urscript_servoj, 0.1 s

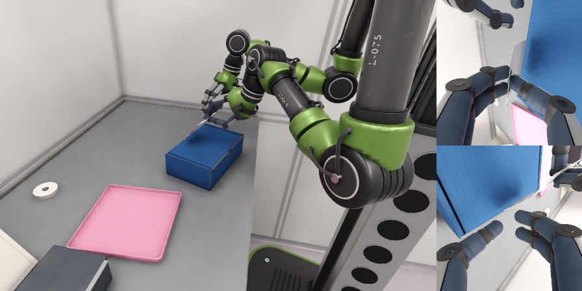R joints -13 -5 118 2 -104 -67, 449 -42 155, 21 69 -70, 3 71 71, 14, tips 0 -16 146, 12 15 147, -12 14 146. L joints -44 -18 129 -10 -99 40, 405 42 175, 82 -2 -57, -57 2 -82, 0, tips 0 7 144, 12 -6 146, -12 -6 146. Torso joints 752. Base. Camera 108 674 512, 33 -78 -53, -91 -42 6
servoj([-0.2292, -0.0937, 2.0571, 0.0379, -1.8128, -1.1656]) # right
rq_move(227) # right
set_thumb([0.000, -0.016, 0.146]) # right
set_index([0.012, 0.015, 0.147]) # right
set_middle([-0.012, 0.014, 0.146]) # right
servoj([-0.7684, -0.3201, 2.2551, -0.1806, -1.7343, 0.6896]) # left
rq_move(255) # left
set_thumb([0.000, 0.007, 0.144]) # left
set_index([0.012, -0.006, 0.146]) # left
set_middle([-0.012, -0.006, 0.146]) # left
set_torso([0.752])
set_base([0.000, 0.000, 0.0000])

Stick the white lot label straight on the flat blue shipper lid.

set_thumb([0.000, -0.016, 0.145]) # right
set_middle([-0.012, 0.015, 0.146]) # right
servoj([-0.7833, -0.3193, 2.2555, -0.1780, -1.7350, 0.6998]) # left
set_thumb([0.000, 0.001, 0.141]) # left
set_index([0.012, 0.002, 0.142]) # left
set_middle([-0.012, 0.001, 0.143]) # left
